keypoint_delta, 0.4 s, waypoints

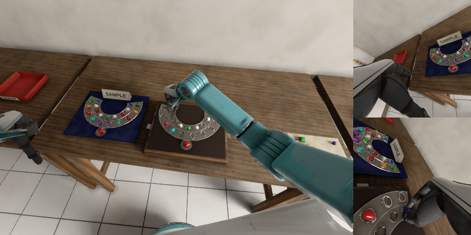R -19 538 462, -1 100 2, -53 -2 85, 6, tips 15 31 125, 16 60 126, 7 44 72. L -371 394 218, -1 100 1, 53 2 -85, 96, tips 15 12 123, 21 -106 124, 4 -106 125. Base. Head -12 53. Camera 593, 0 80 60, 100 0 0

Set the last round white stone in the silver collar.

R542464495502500497498500506t500498500i499505500m500500502 L500500500
